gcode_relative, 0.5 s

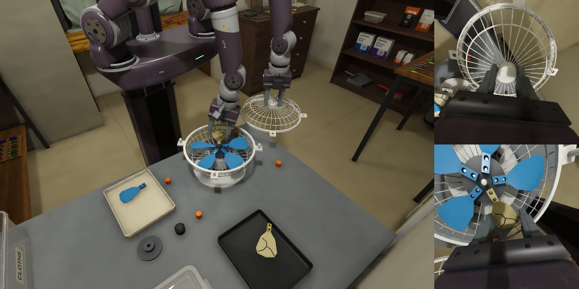R 336 -25 107, -17 -15 -97, -82 -52 23, 53. L 393 222 147, -1 -1 -100, 79 61 -1, 41. Base. Camera 783 -473 632, -52 52 -68, 71 70 -2

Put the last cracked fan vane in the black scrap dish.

T1 G91 G1 X0.7 Y-0.4 Z4.3 A2.5 B2.7 C-0.1 S43.0
T2 G91 G1 X0.0 Y0.0 Z0.0 A0.0 B0.0 C0.0 S31.0
